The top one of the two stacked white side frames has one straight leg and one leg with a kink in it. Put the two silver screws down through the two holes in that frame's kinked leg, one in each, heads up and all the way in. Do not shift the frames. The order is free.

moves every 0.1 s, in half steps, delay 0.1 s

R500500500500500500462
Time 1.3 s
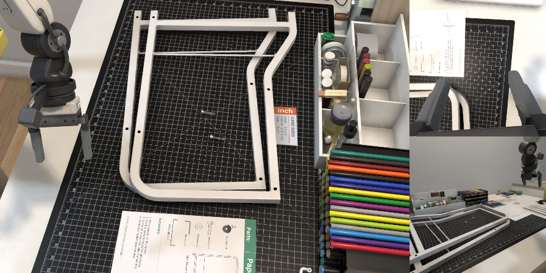C555 R442673356503583445400500494068

R509504508506508494500
R524510522514518485500
R545522542525532475500
R564536561534544467500
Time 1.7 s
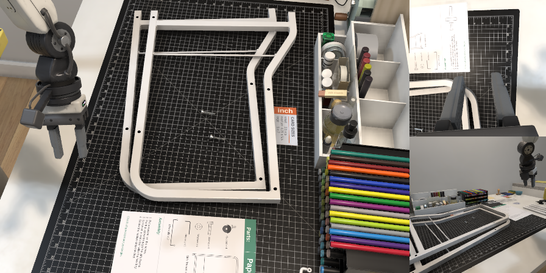C555 R445674360504586450400507503030

R573546571540550466500
R575550572541548469500
R575554570538548472500
R576556568536546475500
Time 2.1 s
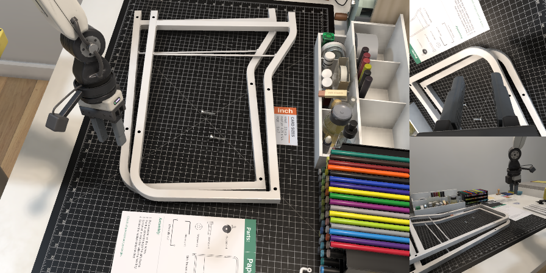C555 R461684374512595473412523542030

R574560567534546479500
R572562566531548480500
R565558559528544482500
R552550549524538484500
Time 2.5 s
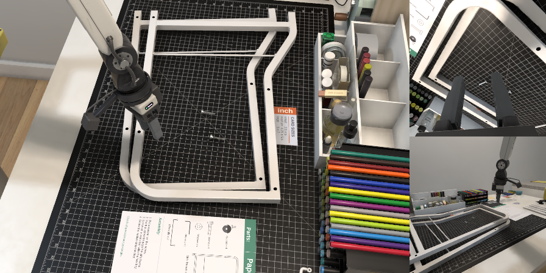C555 R477697388521597490437522574030

R545544542521536485500
R548548544521542485500
R558560550523552481500
R557564549523558479500
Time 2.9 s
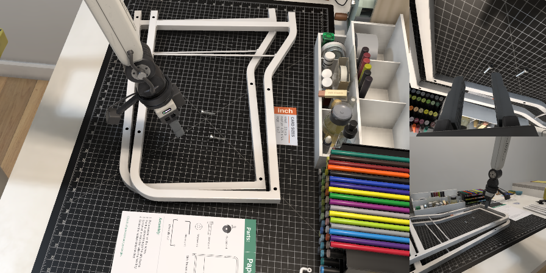C555 R488707397530595498464514592030

R551562543523562479500
R538550530519554481500
R523532516513538487500
R511518509507524493500
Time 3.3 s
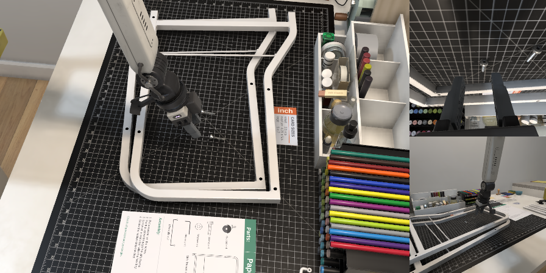C555 R497719405543590496505502600030

hold
hold
hold
R512508500500500500500
R522518502
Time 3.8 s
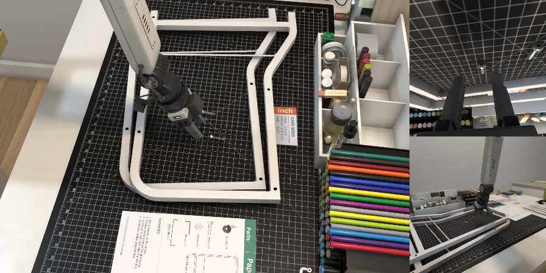C555 R498720406544590495512500599030

R526528504500502500500
R526530504
R520528503
R512524500
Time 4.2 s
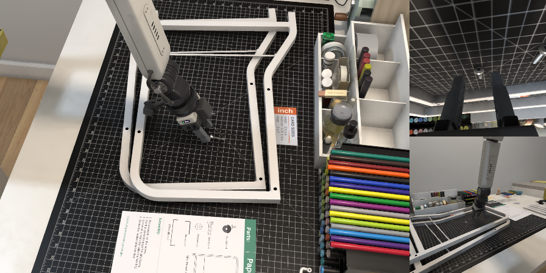C555 R503726406544590494513500599030

R507516500
hold
hold
R500502500
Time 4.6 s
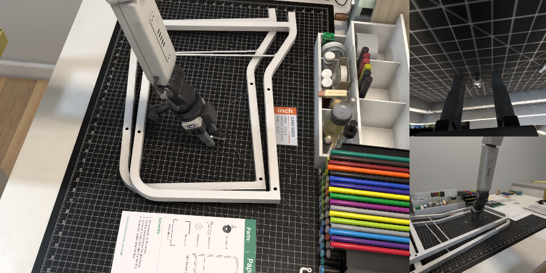C555 R505729406544590494513500599030

hold
hold
R500500500500500500479
hold
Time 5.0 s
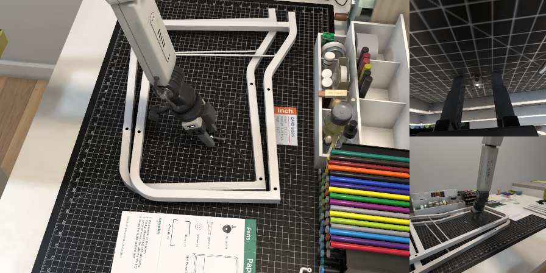C555 R505729406544590494513500599029

hold
hold
R500496500
R502482497497492501496
R507466493494482501500
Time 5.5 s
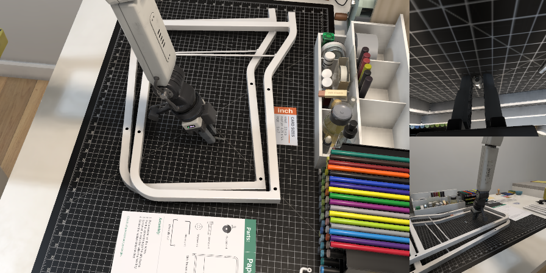C555 R505729406544590494513500599012

R514456485489462507500
R518454478481444512500
R517466480480450509500
R512482488487472506500
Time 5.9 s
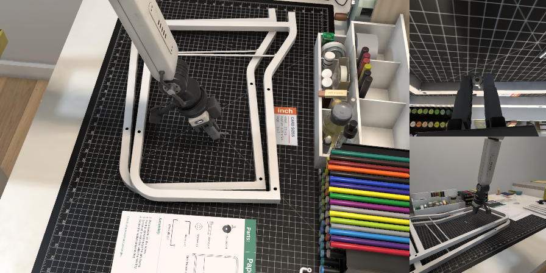C555 R507721403541591498486508599012

R507492493493486503500
R505494491494490501500
R505494491494490501500
R506494494494490501500
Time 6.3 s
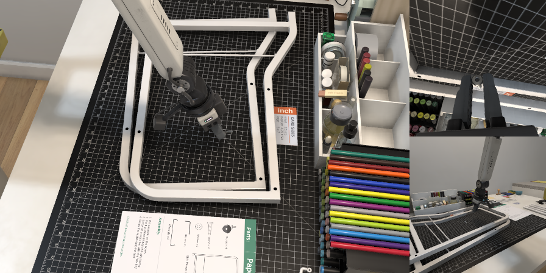C555 R509718401539592498470515594012

R507494497494490501500
R505494496494490501500
R504494493493490503500
R505494491493490503500
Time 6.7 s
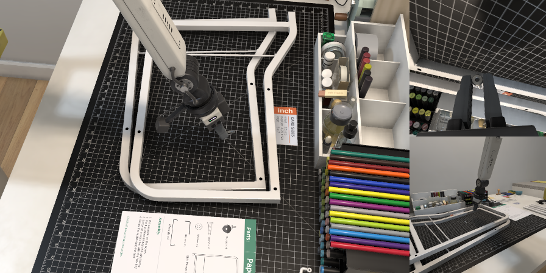C555 R510717400538593497463518591012

R507494493494490501500
R506494494493492500500
R504494493493492500500
R504494493493490503500
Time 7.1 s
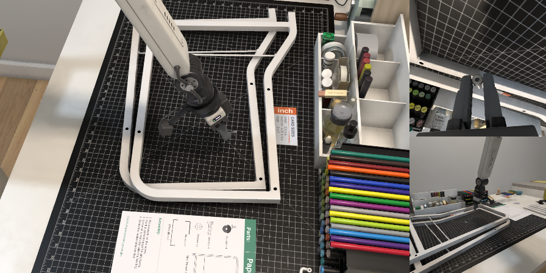C555 R512715398536593496456521587012

R509492489489484503500
R522486476477468507500
R533480462466454509500
R539478451457446513500
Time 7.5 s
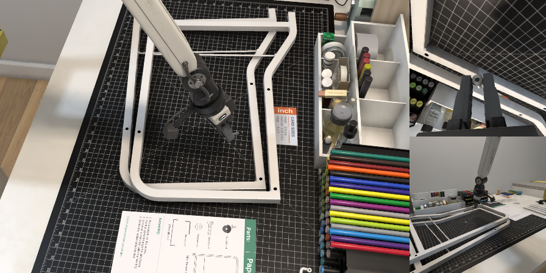C555 R514713395535593492443528578012

R544480445448440515500
R547482442443440516500
R547486442440442517500
R545492446439446519500
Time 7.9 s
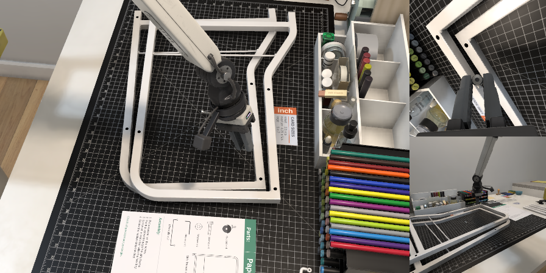C555 R523709384531591472415540534012

R543496449436448519500
R540502454434450520500
R534506460432452522500
R528510470438458520500
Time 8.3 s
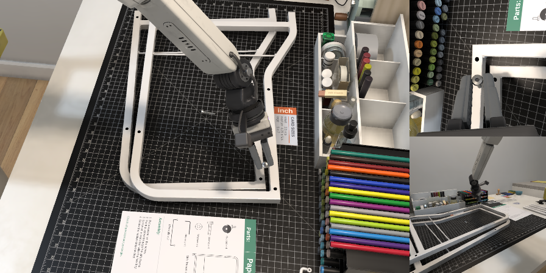C555 R532708373534577446406529482012

R520510479449466518500
R513508487465476511500
R507506493479486508500
R502504497489492503500
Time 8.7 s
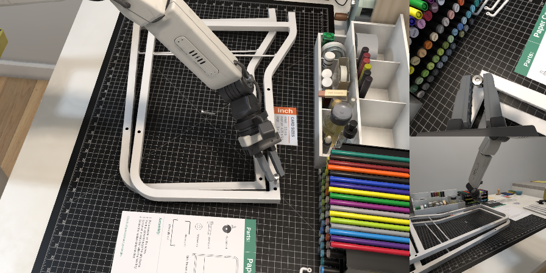C555 R536710368542558430413504452012

hold
R500502500500500500500
hold
hold
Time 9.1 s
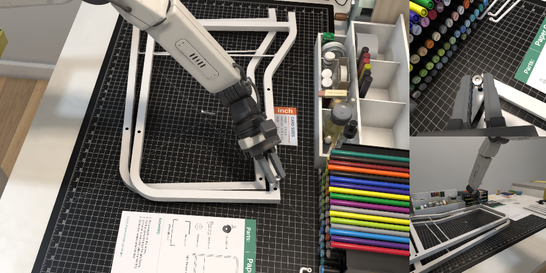C555 R537711367543555429414500448012

hold
R499502502
R499508502499500502500
R499512502
R501512503497500501500
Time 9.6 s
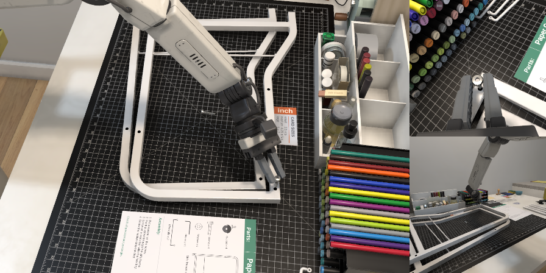C555 R537711367543555428414500449012

R502510501
R500510500
R500512500
R500512500
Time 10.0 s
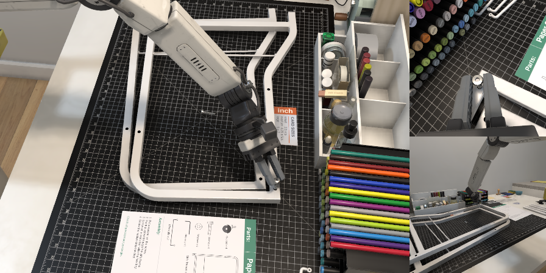C555 R537714368542555428414499449012

R500512500
R500512500
R500512500
R500510500
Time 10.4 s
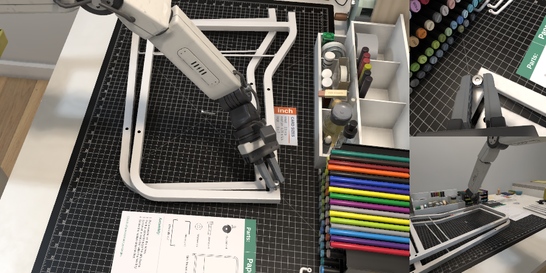C555 R537716368542554428414499449012

R500510500
R500508500
hold
hold
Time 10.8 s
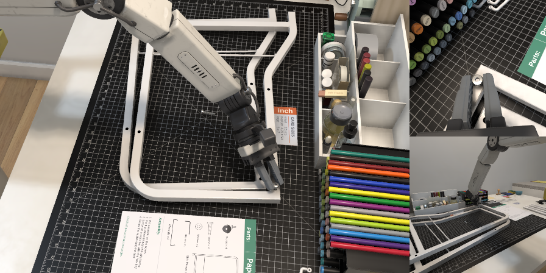C555 R537719368542554428414499449012

R500500500500500500518
hold
hold
hold
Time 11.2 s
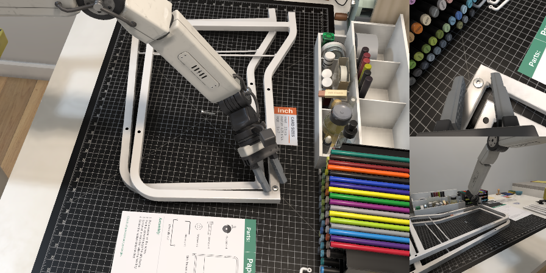C555 R537719368543554428414499449030

hold
R496492507507504500500
R490482513517512499500
R481478523536524494500
R473480535555538491500
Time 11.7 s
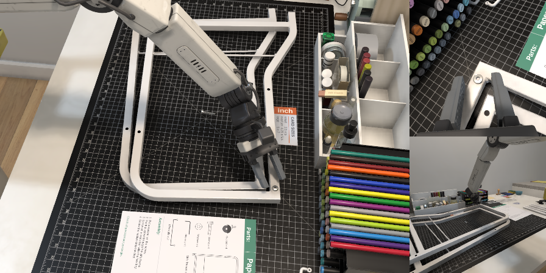C555 R535716370539560430411504454030

R467482546566544489500
R460486553567546487500
R457488558564548488500
R455492561561548488500
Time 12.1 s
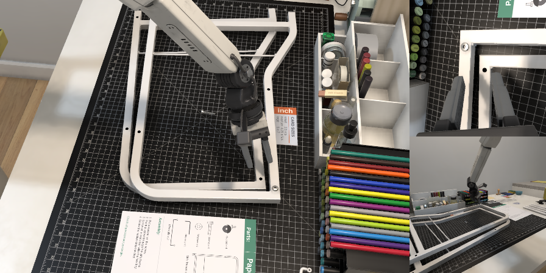C555 R528713380527585454404526492030

R453494565558548489500
R454496563554548489500
R456500560546546491500
R458502556540544492500
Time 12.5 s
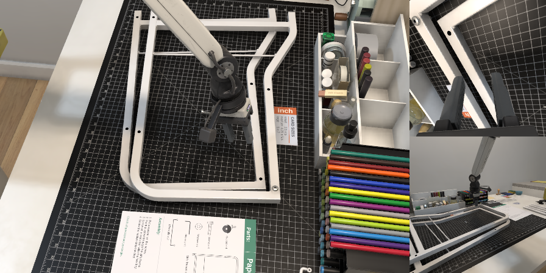C555 R519711393524595483412529537030

R458504556536544492500
R459504555530544493500
R460506553525544494500
R460508553525544494500
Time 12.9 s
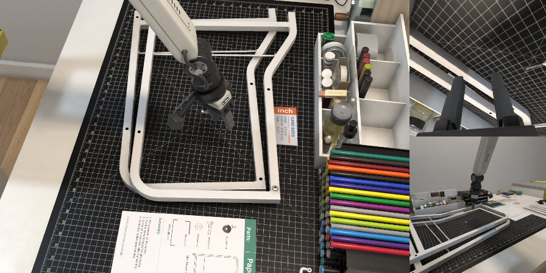C555 R510712405527596498431521569030

R458512552523548493500
R458516552520554494500
R460520553520558494500
R462524550520560491500
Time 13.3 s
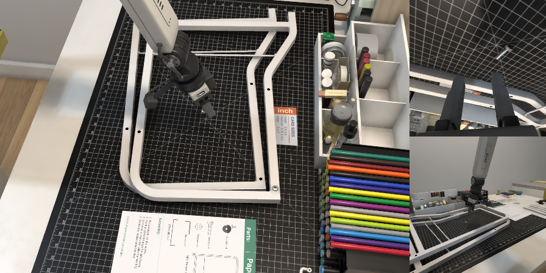C555 R501715416532595502462511592030

R465528544520564491500
R476526532515556491500
R487520518508542491500
R493512507503524495500
